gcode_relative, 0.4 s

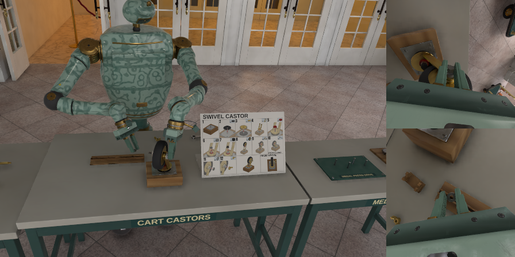R 407 -80 69, 41 32 -85, 56 -82 -4, 20. L 633 48 165, 30 -21 -93, 81 -46 37, 15. Base. Camera 1624 -204 902, -82 28 -50, 29 95 6

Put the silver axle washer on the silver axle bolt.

T1 G91 G1 X37.7 Y6.5 Z26.1 A21.9 B0.8 C-19.5 S0.0
T2 G91 G1 X0.0 Y0.0 Z0.0 A0.0 B0.0 C0.0 S0.0
